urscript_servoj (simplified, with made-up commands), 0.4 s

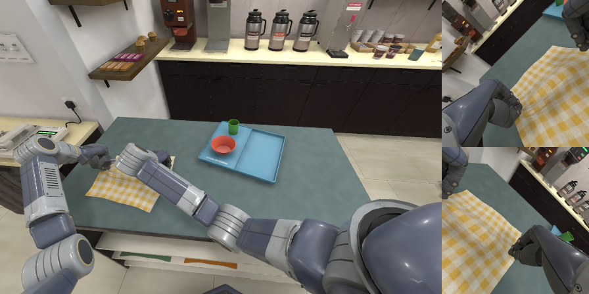R joints -31 48 -13 62 -23 -88 56, 581 68 63, 2 -1 -100, 95 -30 2, 0, tips 13 50 123, 22 49 125, 3 47 125, -12 46 122, -27 49 109. L joints 13 53 1 53 27 -78 -47, 670 256 63, 2 -1 -100, -83 55 -2, 0, tips 13 -39 122, 21 -45 124, 3 -46 125, -12 -47 122, -28 -49 110. Torso joints 598. Base. Head -19 45. Camera 111 -25 612, 67 -23 -71, -33 -95 0
right: servoj([-0.5490, 0.8336, -0.2212, 1.0874, -0.4015, -1.5374, 0.9744])
right: rq_move(255)
right: set_thumb([0.013, 0.050, 0.123])
right: set_index([0.022, 0.049, 0.125])
right: set_middle([0.003, 0.047, 0.125])
right: set_ring([-0.012, 0.046, 0.122])
right: set_little([-0.027, 0.049, 0.109])
left: servoj([0.2351, 0.9211, 0.0139, 0.9167, 0.4715, -1.3696, -0.8165])
left: rq_move(255)
left: set_thumb([0.013, -0.039, 0.122])
left: set_index([0.021, -0.045, 0.124])
left: set_middle([0.003, -0.046, 0.125])
left: set_ring([-0.012, -0.047, 0.122])
left: set_little([-0.028, -0.049, 0.110])
set_torso([0.598])
set_base([0.000, 0.000, 0.0000])
set_head([-0.3313, 0.7860])

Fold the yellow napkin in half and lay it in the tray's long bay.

right: servoj([-0.5487, 0.8364, -0.2207, 1.0930, -0.4013, -1.5454, 0.9699])
right: set_thumb([0.014, 0.049, 0.122])
right: set_middle([0.004, 0.049, 0.125])
right: set_ring([-0.012, 0.050, 0.122])
right: set_little([-0.027, 0.053, 0.109])
left: servoj([0.2360, 0.9277, 0.0140, 0.9170, 0.4719, -1.3775, -0.8144])
left: set_thumb([0.020, -0.072, 0.103])
left: set_index([0.017, -0.025, 0.113])
left: set_middle([0.005, -0.036, 0.119])
left: set_ring([-0.012, -0.048, 0.122])
set_base([0.000, 0.000, 0.0001])
